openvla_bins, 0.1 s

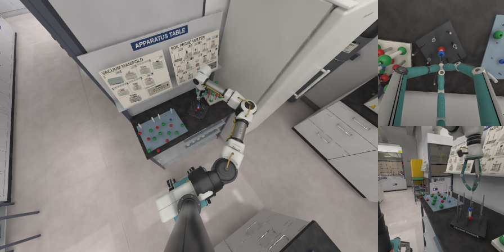R 93 -254 1121, -4 37 93, -100 6 -6, 8, tips 0 -9 198, 9 5 199, -10 6 199. Base. Camera 1110, 0 -44 -90

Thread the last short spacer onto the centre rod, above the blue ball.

128 129 129 127 126 129 0 128 128 128 128 128 128 128 128 128 128 128 128
